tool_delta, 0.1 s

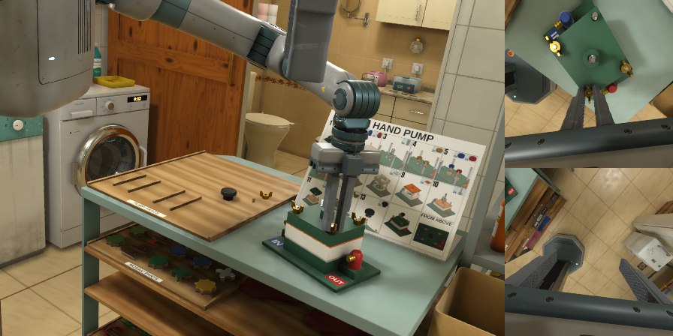R 44 34 395, 0 100 0, -5 0 -100, 128. L 213 407 900, 0 100 0, 97 0 23, 17. Camera 530, 4 32 95, 99 -11 0

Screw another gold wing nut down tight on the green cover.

R500500500500500500500 L500499500500500500483
